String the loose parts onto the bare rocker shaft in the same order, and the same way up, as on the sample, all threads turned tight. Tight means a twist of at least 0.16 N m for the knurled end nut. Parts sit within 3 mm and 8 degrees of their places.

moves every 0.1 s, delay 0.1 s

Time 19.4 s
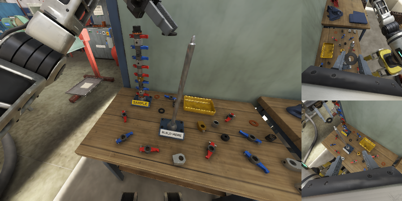C541 R576495295459577550577500564063e629512241 L519509327569565467457500410038e441521305 E500542

L532499487
L521504491
L510503496
L503501499
hold
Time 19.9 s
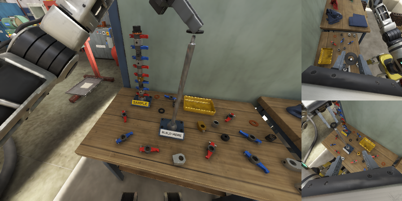C541 R576495295459577549577500564063e629512241 L531509321569565467457500410038e449519305 E500542

hold
hold
L499506499e495503501
L499513499e491510501
L499516499e493512502
L500517500e493513501
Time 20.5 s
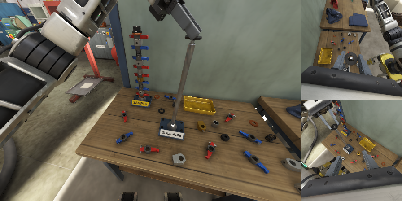C541 R576495295459577550577500564063e629513240 L531513321569565467457500410038e448521306 E500542

L500521500
L500528500
L500537500
L500544500
L500547500
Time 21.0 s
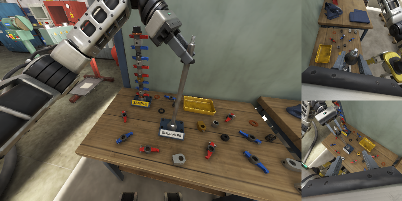C541 R576495295459577549577500564063e629513240 L531529321569565467457500410038e443532306 E500542

L500548500
L500548500
L499548500
L500548500
L500548500
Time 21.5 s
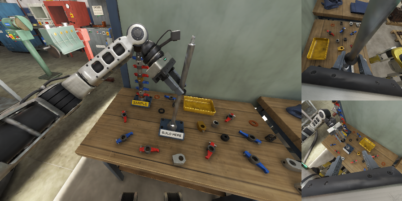C541 R576495295459576549577500564063e629513240 L531555321569565467457500410038e438549304 E500542

L500548500e491523491
L500547500
L500547500
L500548500
L500547500
